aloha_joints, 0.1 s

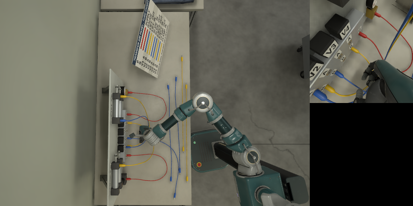R joints 99 64 -113 95 -102 65 -40, 587 -328 100, 38 50 -78, -5 -83 -55, 12, tips 18 28 106, 17 66 108, 7 44 74, -10 40 66, -21 39 60. Torso joints 721. Camera 467 -436 1320, -1 -7 -100, -98 18 0
[1.727, 1.125, -1.965, 1.656, -1.775, 1.136, -0.705, 0.13, 0.018, 0.028, 0.106, 0.017, 0.066, 0.108, 0.007, 0.044, 0.074, -0.010, 0.040, 0.066, -0.021, 0.039, 0.060, 0.721]

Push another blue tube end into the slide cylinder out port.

[1.826, 1.226, -2.000, 1.861, -1.827, 1.214, -0.735, 0.13, 0.018, 0.027, 0.106, 0.017, 0.066, 0.107, 0.007, 0.044, 0.074, -0.010, 0.040, 0.066, -0.021, 0.039, 0.059, 0.721]
